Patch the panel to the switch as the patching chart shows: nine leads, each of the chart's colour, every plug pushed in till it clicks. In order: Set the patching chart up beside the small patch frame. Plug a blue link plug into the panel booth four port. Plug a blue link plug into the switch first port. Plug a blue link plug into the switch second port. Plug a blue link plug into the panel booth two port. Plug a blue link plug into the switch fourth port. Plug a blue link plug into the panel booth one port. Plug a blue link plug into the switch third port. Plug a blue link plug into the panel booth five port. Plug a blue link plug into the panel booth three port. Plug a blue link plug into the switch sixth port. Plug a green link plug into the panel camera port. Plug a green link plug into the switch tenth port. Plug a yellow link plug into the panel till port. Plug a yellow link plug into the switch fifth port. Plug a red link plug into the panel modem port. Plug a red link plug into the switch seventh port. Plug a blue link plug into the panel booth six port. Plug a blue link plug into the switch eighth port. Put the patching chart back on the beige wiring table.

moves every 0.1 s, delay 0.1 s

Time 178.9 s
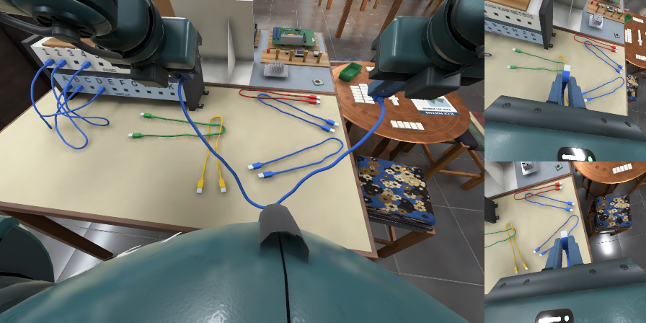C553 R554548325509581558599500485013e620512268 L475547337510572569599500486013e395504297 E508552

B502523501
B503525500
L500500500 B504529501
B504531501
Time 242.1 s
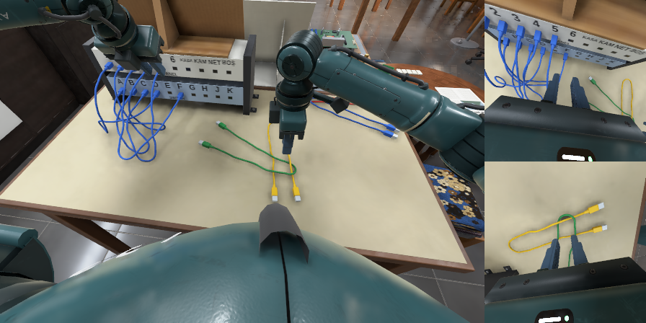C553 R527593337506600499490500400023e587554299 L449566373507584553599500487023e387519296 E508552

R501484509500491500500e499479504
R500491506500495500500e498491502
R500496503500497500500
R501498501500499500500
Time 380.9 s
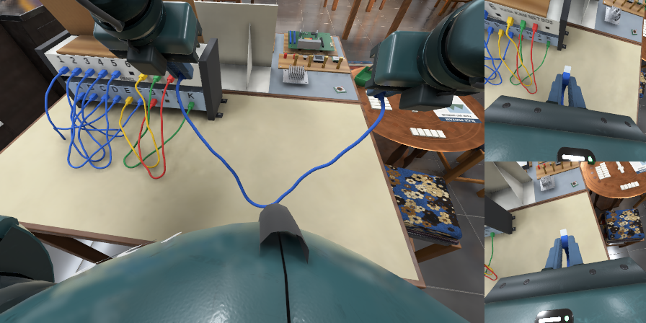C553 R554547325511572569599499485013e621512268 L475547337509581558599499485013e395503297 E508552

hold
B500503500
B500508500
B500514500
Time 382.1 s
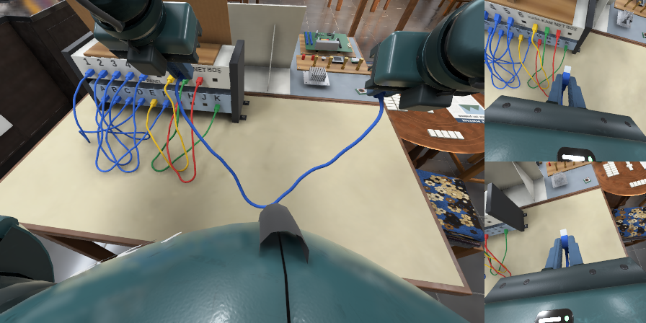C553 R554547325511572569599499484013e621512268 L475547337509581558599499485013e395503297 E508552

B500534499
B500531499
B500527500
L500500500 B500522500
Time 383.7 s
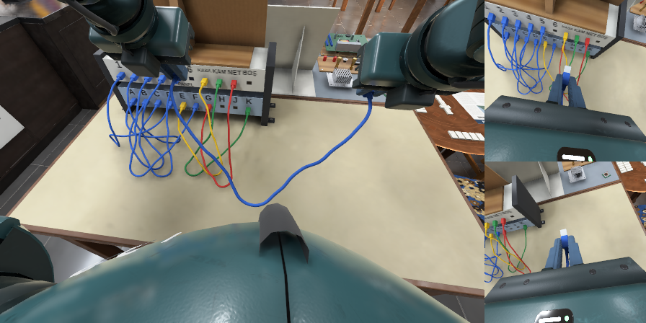C553 R549549327510572569599500485013e617512273 L470550340509581558599499485013e391507296 E508552

R451515525 L456523528
R451515526501499500500 L456523528
R451515526 L455523528
R451514526e451502527 L456523526e484518479
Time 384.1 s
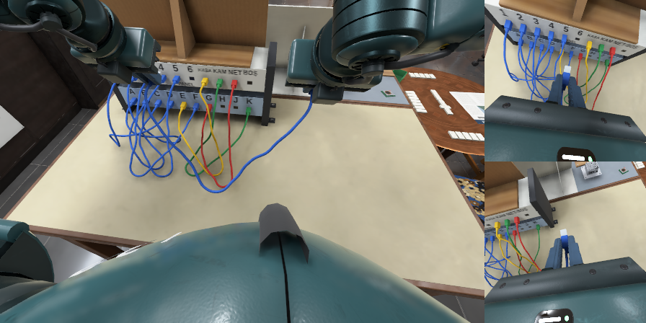C553 R529555338510572569599500485013e598511291 L453559351508581558599500486013e381519288 E508552

R451514526 L460520524501499500500
R451514526 L467516521
R451515526 L477512514
R451515526 L486507508
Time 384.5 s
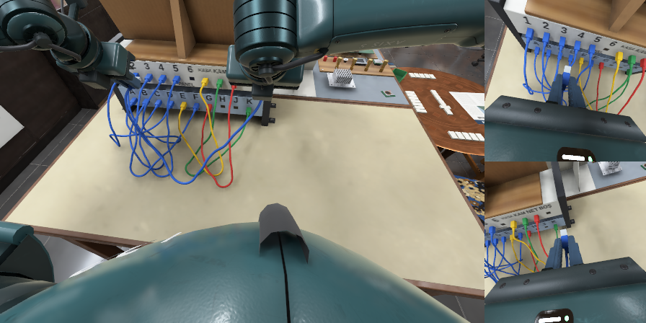C553 R511560347510572569599500485013e578513301 L438567361508580559599500486013e375526281 E508552

R451515526 L494503503
R452517526 L498501501500500499500
R458522523
R464528520501499501500
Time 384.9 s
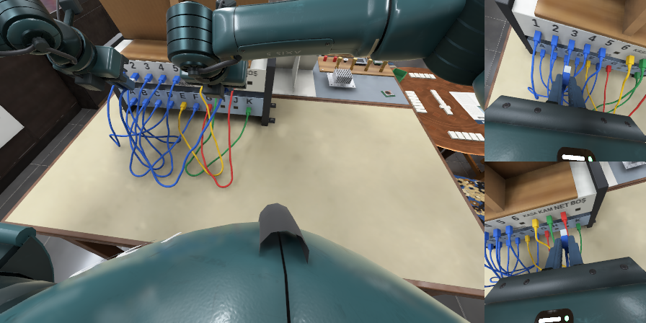C553 R488568359510572568599500485013e556519305 L433570364509580559599499486013e374527279 E508552

R477535514 L501499500
R490538509
R499540506
R505539506
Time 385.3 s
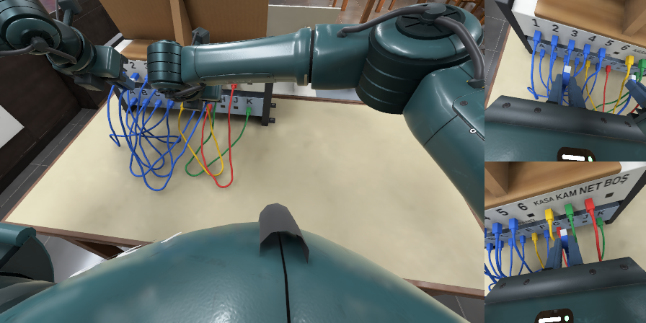C553 R477582365509572569599501486013e543528306 L433570364509580559599499486013e374527279 E508552

R511534508
R515527510
R513519511
R508512510
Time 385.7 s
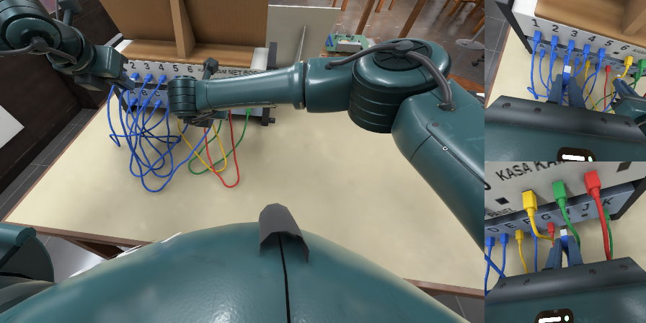C553 R481595369509571569599501486013e545535306 L433570364509580559599499486013e374527279 E508552

R505507506500500499500
hold
hold
hold
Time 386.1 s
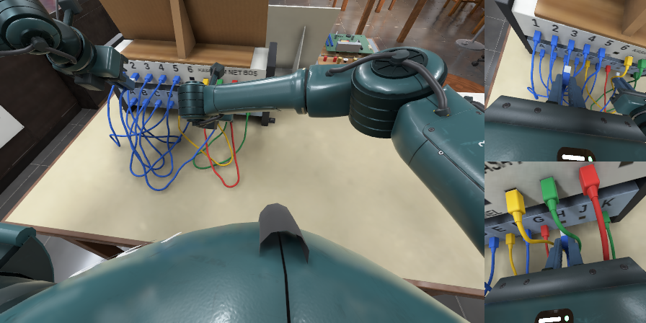C553 R483598371509571570599501486013e545537306 L433570364509580559599499486013e374527279 E508552

hold
hold
hold
L501500501
hold
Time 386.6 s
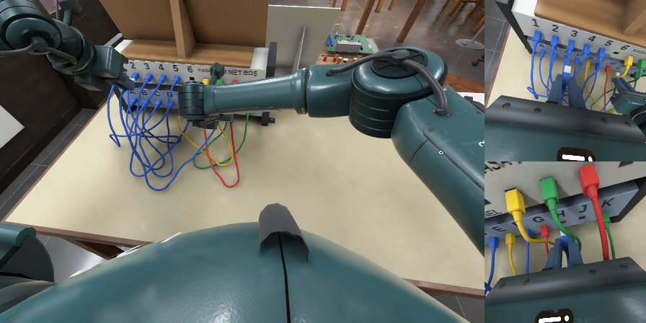C553 R483598371509571570599501486013e545537306 L433570364509580559599499486013e374527279 E508552

hold
hold
R502502506
R503502512499501500500
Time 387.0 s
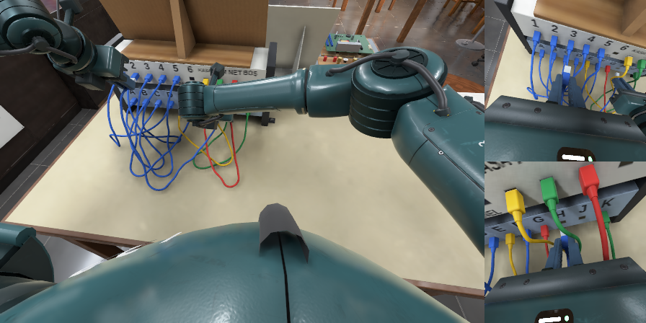C553 R483598371509571570599501486013e545537306 L433570364509580559599499486013e374527280 E508552

R503503513
R503502512499500500500
R503502511
R503501510
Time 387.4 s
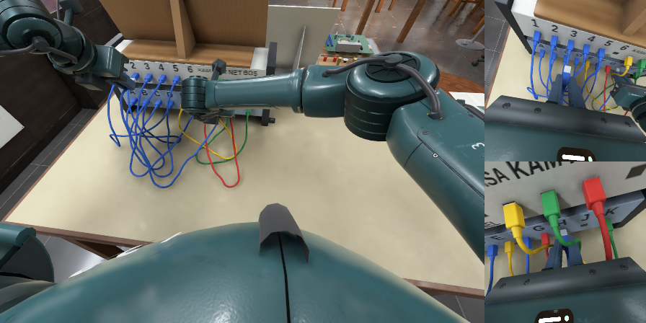C553 R484599376509572569599501486013e544538306 L433570364509580559599499486013e374527280 E508552

hold
R502501506
hold
hold
R502501507
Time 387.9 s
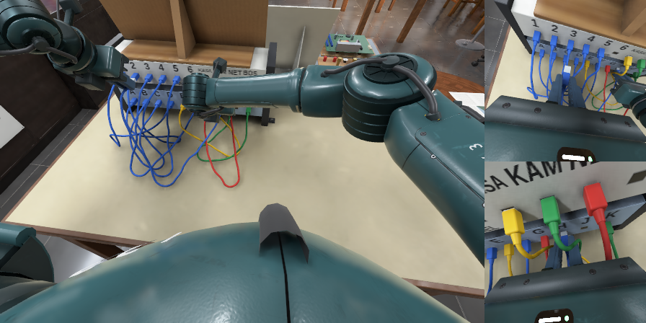C553 R484599377509572568599501486013e543539306 L433569364509580559599499486013e374527280 E508552

R502501510
R502501511
R503501512
R503501512
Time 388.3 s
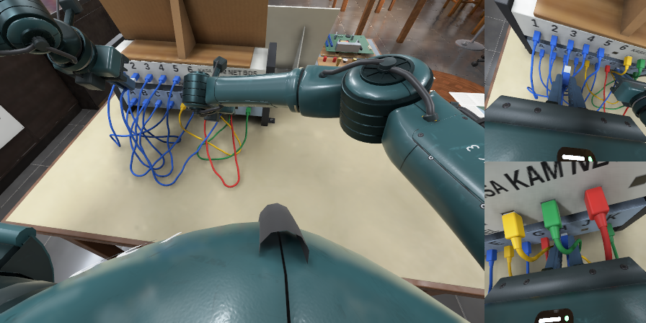C552 R484599378510573568599501486013e543539307 L433569364509580559599499486013e374527280 E508552

hold
R502501509
R502501507
R502501504
R501501500
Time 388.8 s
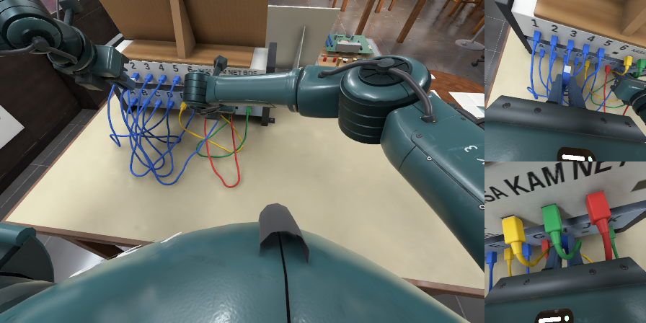C552 R484599379509572568599501486013e542539306 L433569364509580559599499486013e374527280 E508552

R501501498
R500501497
R500501498
R500501499
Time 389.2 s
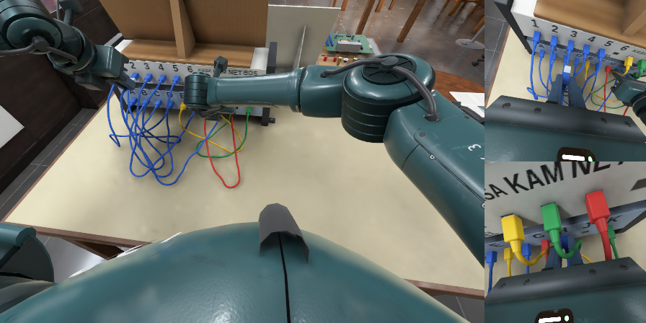C553 R484599379509571569599501486013e543539306 L433570364509580559599499486013e374527279 E508552

hold
hold
R500501498501500500500
R500501497503500500500
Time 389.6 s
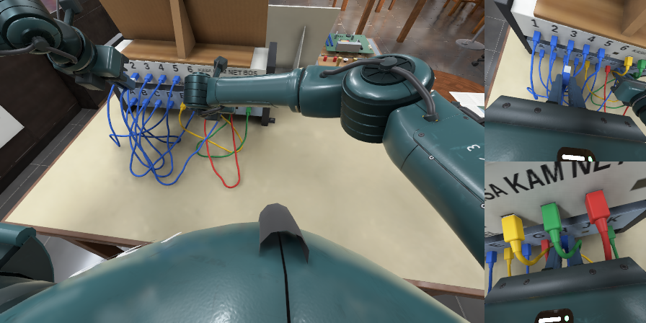C553 R484599379509571569599501486013e543539306 L433570364509580559599499486013e374527280 E508552

R500501496
R500501497
R501501501
R501501505
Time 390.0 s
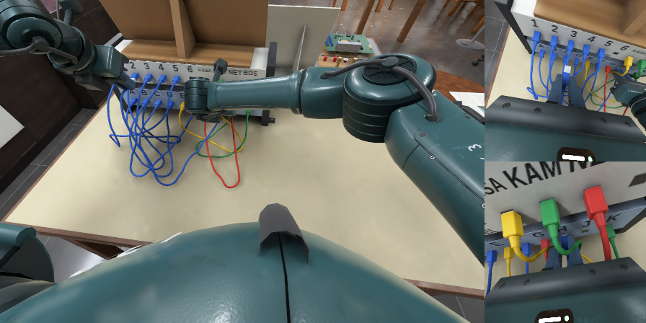C553 R484599378509569572599501486013e544539306 L433570364509580559599499486013e374527280 E508552

R502501509
R503501512500500499500
R503501512
hold
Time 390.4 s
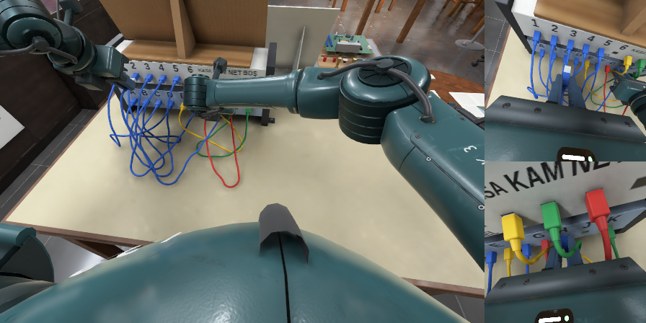C552 R484599380510571570599501486013e542539307 L433569364509580559599499486013e374527280 E508552

R503501512502500500500
R503501511
R502501507
R502501502
R501501500
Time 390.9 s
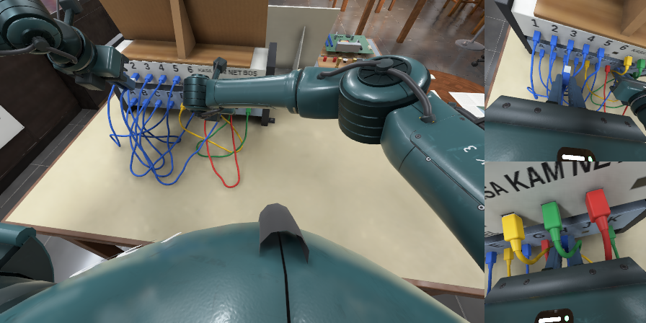C553 R484599379510570570599501486013e542539306 L433569364509580559599499486013e374527280 E508552

R501501500
hold
R501501502
hold
hold
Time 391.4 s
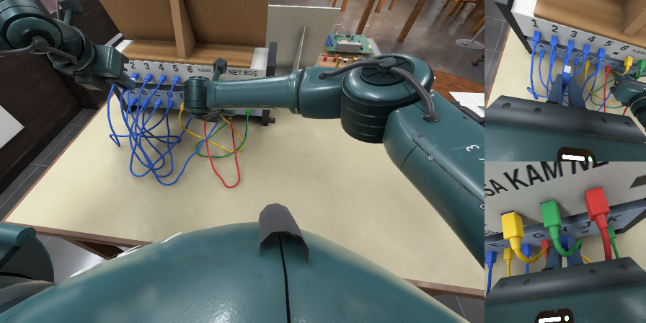C553 R484599379510569571599501486013e543539306 L433570364509580559599499486013e374527280 E508552

hold
R501501502500500500510
R501501502500500500506
hold
hold
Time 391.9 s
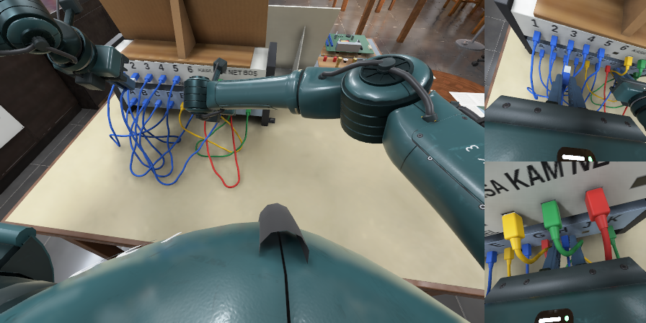C553 R484599379509569571599501486019e543539306 L433570364509580559599499486013e374527280 E508552

R500497497
R497489488
R491479481
R483472478
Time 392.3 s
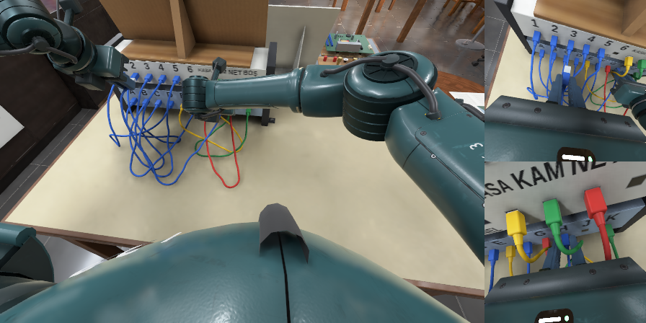C553 R483597377510569571599501486019e544537306 L433570364509580559599499486013e374527280 E508552

R481464478500500500503e494481498
R486455479e497476498
R496450480499500500500e507472498
R505449479498500500500e515470498
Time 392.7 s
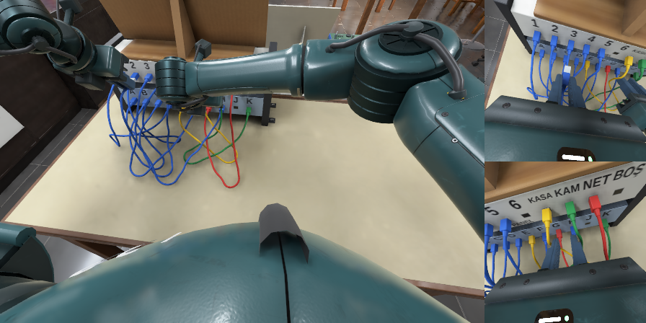C553 R477583368509569571599501486022e542529305 L433570364509580559599499486013e374527280 E508552

R519459477496500500507e527474499 L506497500
R535474476494499500500 L516492501
R547487476492498500500 L530491503500500501500
R552492475491498501500 L545495505e523480533
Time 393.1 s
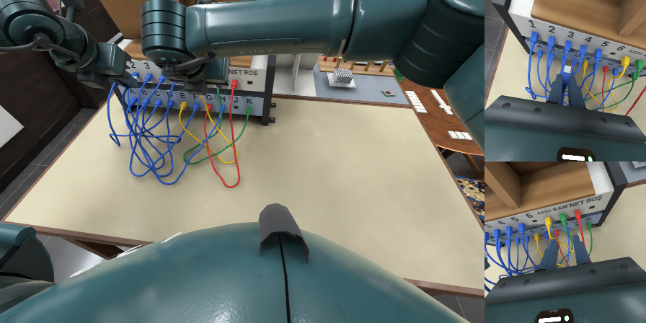C553 R484565358509573568599500487029e554518305 L436568364509580559599499486013e376526282 E508552

R552495475491498501500 L553503507
R552495475491498500500 L555509508
R552495475490498500500 L545517512
R552495475490498501500 L530521518
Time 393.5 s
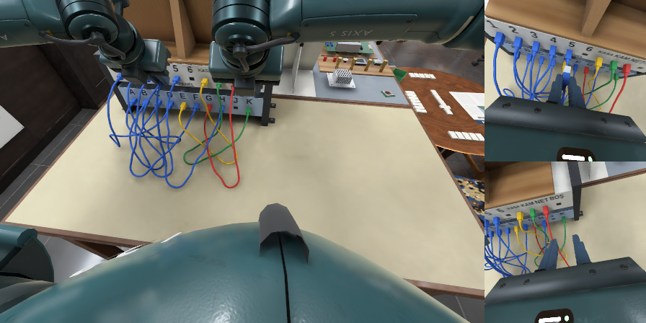C553 R505562348505580560600500491029e577515302 L456569367508580559599500487013e387519297 E508552

R552495475490498501500 L516521519
R552495475491498500500 L506515514
R552494474491498500500 L501508508
R552494474490498500500
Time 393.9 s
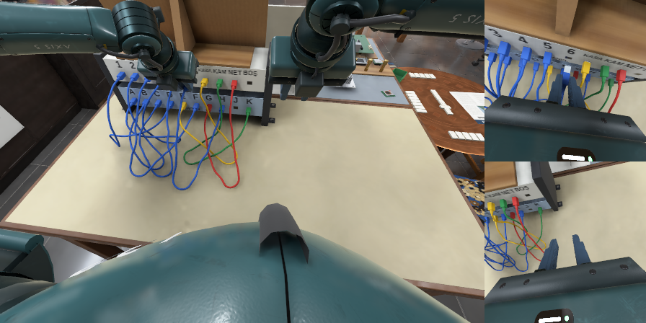C553 R527560337503587549600500494029e599515292 L465577373508580559599500487013e396520305 E508552

R552494474490498501500 L500501501
R552495474490498501500
R552495474491498500500
R552494475491498500500
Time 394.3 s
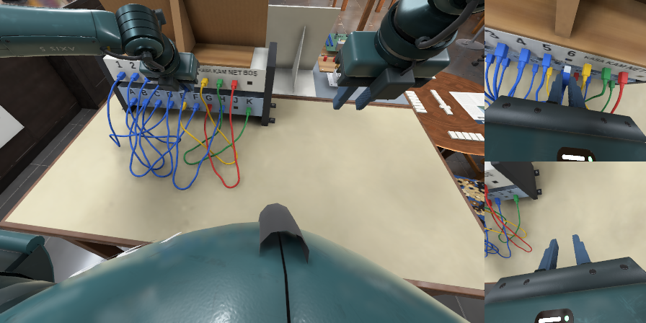C553 R549557327501593538600500497029e617518276 L465577375508580559599500486013e396521306 E508552

R552494474490498500500
R552495474490498500500
R549495476491498500500
R544495479492498500500
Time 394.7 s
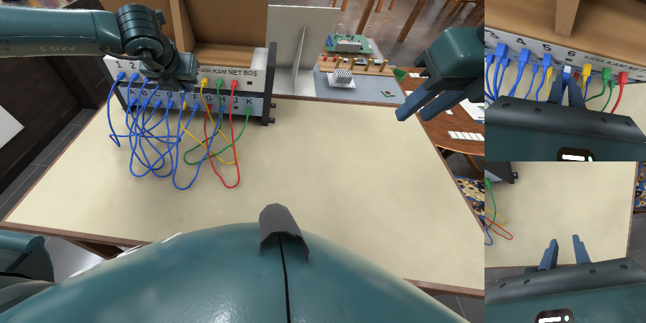C553 R570554316500597526600500501029e628522258 L465577375508580559599500486013e396521306 E508552

R535496484494499500500
R523498489496500500500
R512499494
R504500498499500499500
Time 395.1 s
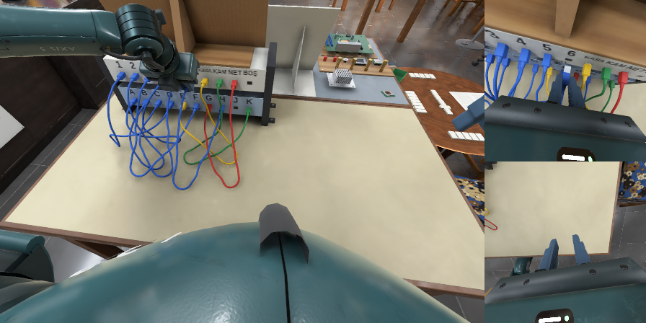C553 R585552309499598518600501502029e632526247 L465577375508580559599500486013e396521306 E508552

hold
hold
hold
hold
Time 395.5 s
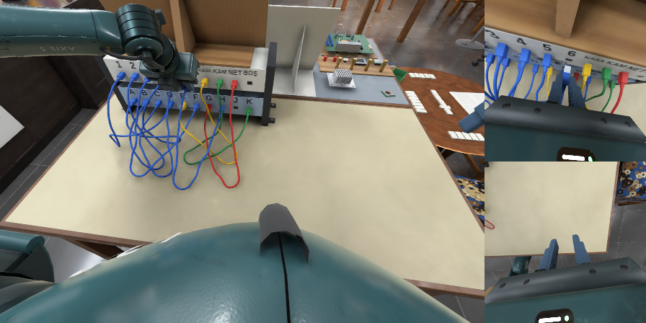C553 R586552308500599517600500502029e633526246 L465577375508580559599500487013e396521306 E508552

R501500500
hold
R502500500
hold
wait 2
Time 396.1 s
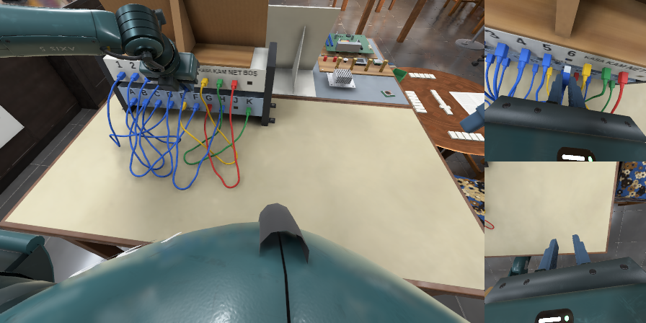C553 R587552308500599517600500502029e633526246 L465577375508580559599500487013e396521306 E508552

L500500505500500499500
L501499509
L502499510
L502500509
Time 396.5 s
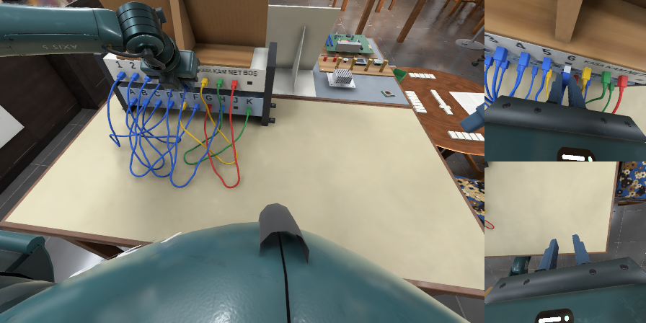C553 R587552308500599517600500502029e633526246 L465577377509580559599499487013e397521306 E508552

L501500509
L501500507
R500501501 L501499506
hold
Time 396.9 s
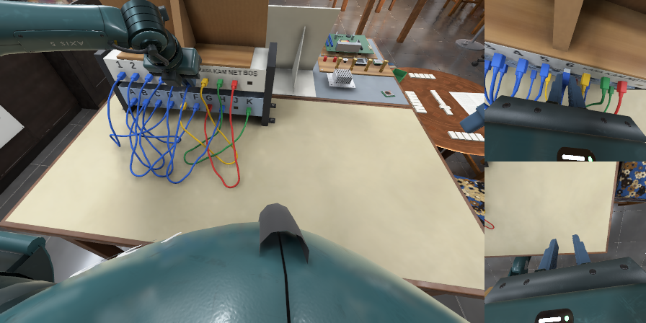C553 R587552308500599517600500502029e633526246 L466577380509581559599499486013e399521308 E508552

hold
hold
L501500505
L501500508e504497502
L501500510
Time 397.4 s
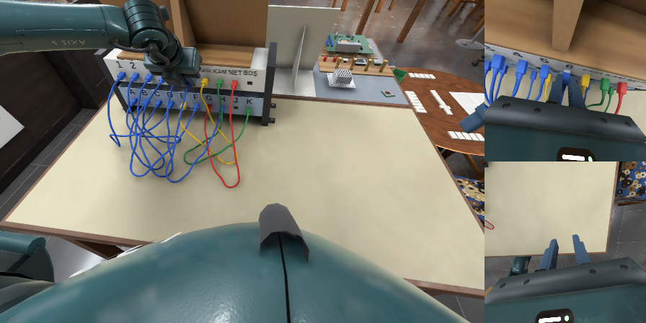C553 R587552308500599517600500502029e633526246 L466577380509581558599499487013e399521308 E508552

R500500501 L501500512
L501500510
L501500509
hold
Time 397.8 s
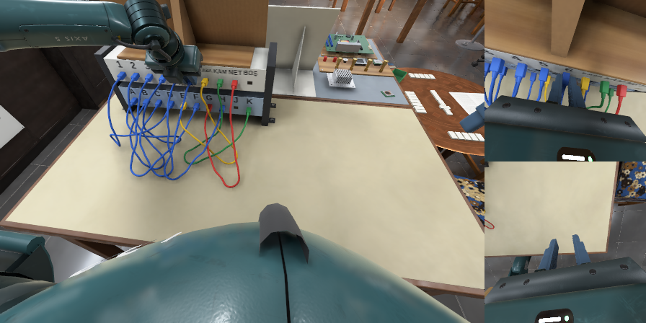C552 R587552308500599517600500502029e633526246 L466577382509581557599499487013e400520309 E508552

L501500508
L500500505
L500500501
L500500499
L500500498
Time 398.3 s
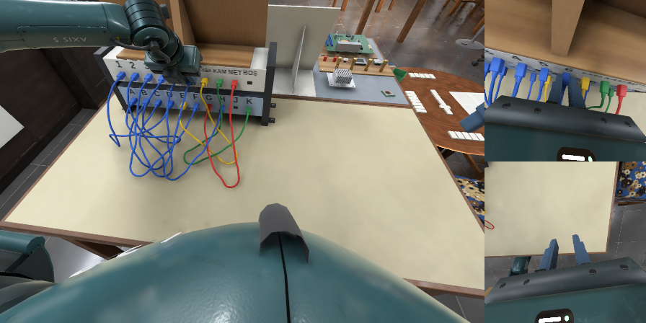C553 R587552308500599517600500502029e633526246 L466577381509581558599499487013e400520308 E508552

R500500500 L500499499
L500499500
hold
hold
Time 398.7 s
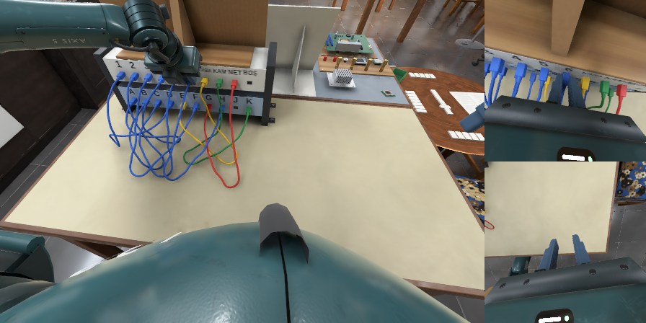C553 R587552308500599517600500502029e633526246 L466577381509580559599499486013e399520308 E508552

L500499500500499500510
L500499500500499500506
hold
hold
L499496496500500500504
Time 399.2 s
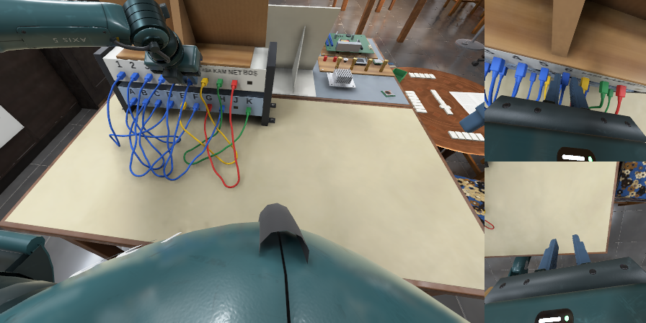C553 R587552308500599517600500502029e633526246 L466577381509580559599499487019e400520308 E508552

L498487490
L497477481499499500503
L496471471498496500500
L496469466494489499513
